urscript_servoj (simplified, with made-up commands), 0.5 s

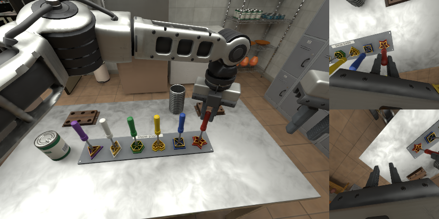R joints 101 75 -78 128 -74 105 79, 317 -286 229, 0 0 -100, 39 92 0, 28. L joints 104 -9 -102 71 107 -82 59, 422 -116 156, 1 0 -100, -30 -95 0, 16. Torso joints 262. Base. Head 3 43. Camera 123 4 458, 73 4 -68, 5 -100 0
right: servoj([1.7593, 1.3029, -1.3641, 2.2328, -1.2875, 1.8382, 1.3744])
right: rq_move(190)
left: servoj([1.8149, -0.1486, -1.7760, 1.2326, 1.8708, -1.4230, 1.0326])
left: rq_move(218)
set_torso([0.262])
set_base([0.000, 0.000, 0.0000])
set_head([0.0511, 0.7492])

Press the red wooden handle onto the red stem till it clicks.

right: servoj([1.7588, 1.3035, -1.3644, 2.2338, -1.2878, 1.8376, 1.3747])
left: servoj([1.8147, -0.1498, -1.7696, 1.2242, 1.8771, -1.4359, 1.0247])
left: rq_move(255)
set_base([0.000, 0.000, 0.0004])
